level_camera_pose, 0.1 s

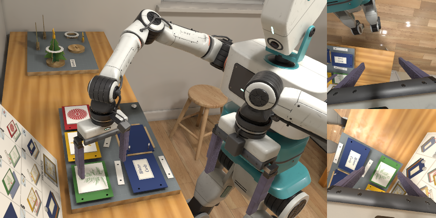R -96 672 686, 1 100 1, -79 1 -61, 124. L 221 532 510, 0 100 0, 57 0 -82, 128. Base. Camera 792, 7 55 83, 99 -12 0
R476668422501600501421501439124 L555633378500600500557500418128 B500500500

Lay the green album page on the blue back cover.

R472675417500600500410500457121
